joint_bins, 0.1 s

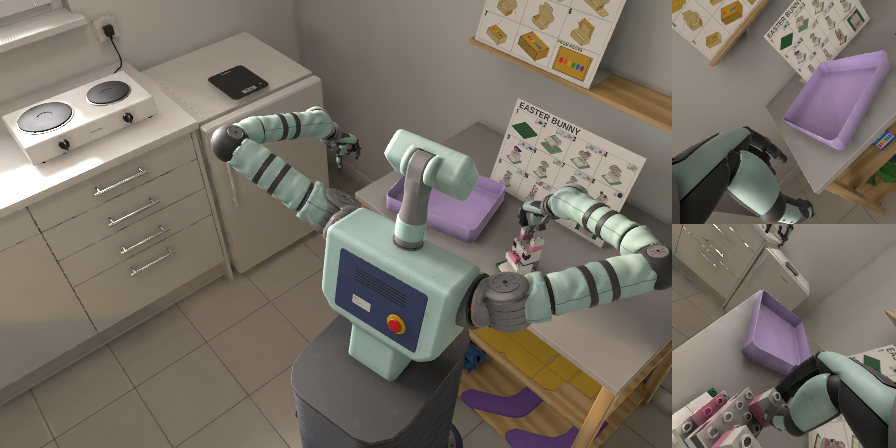R joints 101 73 -87 115 110 -46 9, 497 -112 153, 3 1 -100, 43 90 2, 13, tips 13 24 104, 17 51 105, 5 49 106. L joints 69 137 -66 131 122 -40 15, 381 420 213, 0 0 -100, -98 17 0, 33, tips 13 -8 104, 13 -71 105, 5 -37 62. Torso joints 178. Base. Camera -682 -473 1298, 53 48 -70, 64 -77 -5

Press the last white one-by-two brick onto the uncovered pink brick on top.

137 131 123 129 134 127 129 52 128 127 128 128 129 128 128 129 128 129 129 128 128 130 127 127 106 128 128 128 128 128 128 128 128 128 127 128 128 128
